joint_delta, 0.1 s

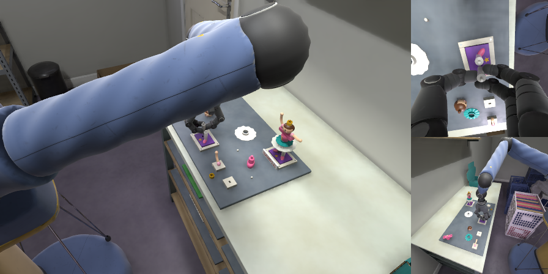R joints 114 27 -119 111 -65 16 15, 698 -88 59, -5 2 -100, -92 39 5, 0, tips 0 -13 159, 15 15 161, -15 1 156. Torso joints 601. Camera 252 -729 764, 42 59 -69, 82 -57 1

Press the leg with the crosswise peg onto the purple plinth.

R496495500495496503514500t500506497i500487493m500501500
